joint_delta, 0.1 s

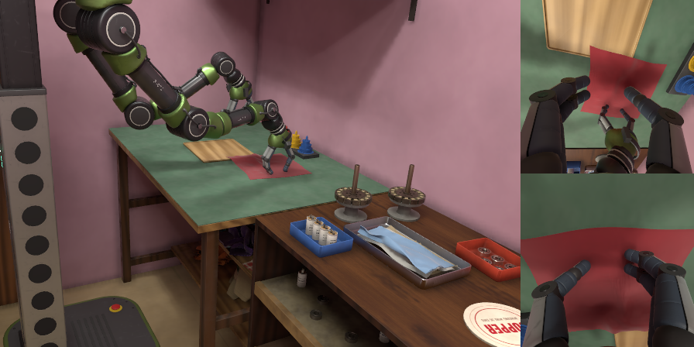R joints -18 37 58 -16 -58 -155, 724 -42 817, 0 0 -100, -100 6 0, 48, tips 0 -33 146, 12 32 146, -12 31 147. L joints -12 25 102 -11 -83 -167, 654 127 962, 9 0 -100, 99 7 9, 48, tips 0 33 145, 12 -32 147, -12 -32 147. Torso joints 586. Base. Camera -224 -1522 1445, 48 81 -35, 87 -49 6

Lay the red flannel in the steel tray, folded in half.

R516482526519498467501t500500499i500500500m500502500 L485509477497508505499t500500500i500500500m500500500 B500500500
